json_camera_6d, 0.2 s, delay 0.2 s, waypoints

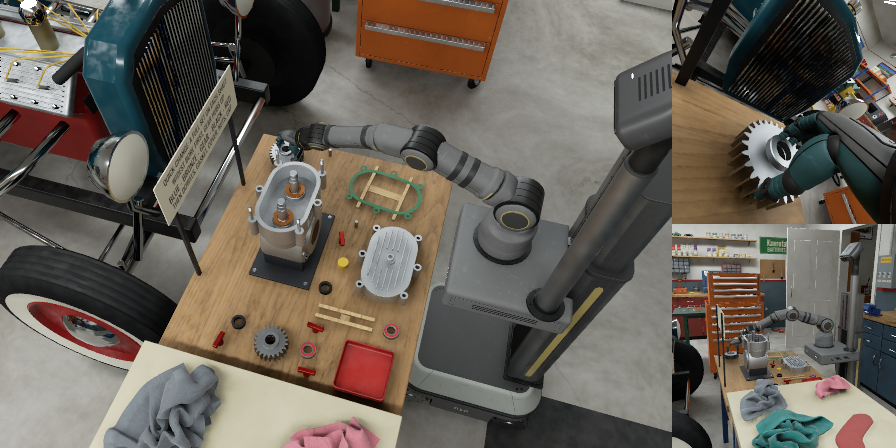R -141 -216 1663, -11 45 88, -65 -70 28, 60, tips 13 3 106, 21 75 106, 5 76 105. Base. Camera 2028, 1 -56 -83
{"arm": {"position": [-0.141, -0.216, 1.663], "rotation": [-0.748, 0.547, -0.376, -0.654, -0.703, 0.279], "gripper": 0.060, "thumb": [0.013, 0.003, 0.106], "index": [0.021, 0.075, 0.106], "middle": [0.005, 0.076, 0.105]}, "base": [0.000, 0.000, 0.000]}

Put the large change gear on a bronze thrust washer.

{"arm": {"position": [-0.122, -0.245, 1.564], "rotation": [-0.744, 0.548, -0.381, -0.657, -0.703, 0.272], "gripper": 0.045, "thumb": [0.016, 0.051, 0.094], "index": [0.018, 0.051, 0.103], "middle": [0.005, 0.054, 0.100]}, "base": [0.000, 0.000, -0.001]}
